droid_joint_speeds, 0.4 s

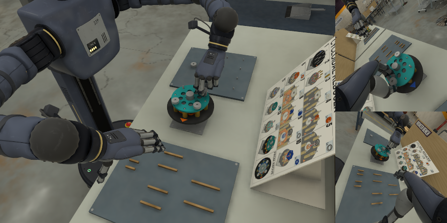R joints 112 65 -101 79 128 -80 -56, 541 -359 191, 0 0 -100, 34 94 0, 96, tips 15 -26 115, 21 119 115, 4 121 117, -12 121 113, -28 117 92. L joints 90 27 -82 81 111 -68 -41, 556 15 114, 1 0 -100, 3 100 0, 16, tips 15 -32 124, 24 -63 126, 6 -61 125, -10 -42 57, -22 -41 52. Torso joints 638. Base. Camera 830 -570 707, -41 55 -73, 85 51 -9

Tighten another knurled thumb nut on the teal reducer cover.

[0.00, 0.00, 0.00, 0.00, 0.00, 0.00, 0.01, 0.00, 0.000, 0.000, 0.000, 0.000, 0.000, 0.000, 0.000, 0.000, 0.000, 0.000, 0.000, 0.000, 0.000, 0.000, 0.000, -0.06, -0.25, 0.13, -0.46, 0.20, -0.55, -0.86, 0.80, -0.008, 0.036, 0.009, 0.004, -0.029, 0.006, 0.000, -0.020, 0.005, 0.003, 0.001, 0.000, 0.000, 0.000, 0.000, 0.000, 0.000, 0.000, 0.000]
